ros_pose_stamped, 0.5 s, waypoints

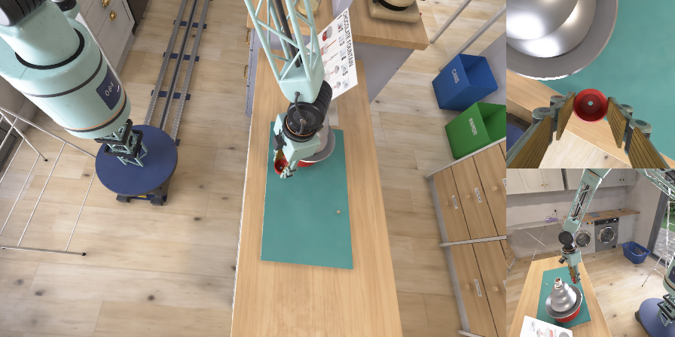R 814 -242 123, 1 0 -100, 40 -92 1, 55. Base. Camera 677 -598 884, 4 40 -92, 99 8 8
pose: {position: {x: 0.8136, y: -0.2421, z: 0.1230}, orientation: {x: 0.979, y: 0.204, z: 0.005, w: 0.004}}
gripper: {position: 0.0553}
base: {forward: 0.0000, left: 0.0000, turn_left: 0.000}

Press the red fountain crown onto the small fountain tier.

pose: {position: {x: 0.8548, y: -0.1803, z: 0.3022}, orientation: {x: 0.979, y: 0.204, z: -0.001, w: 0.000}}
gripper: {position: 0.0456}
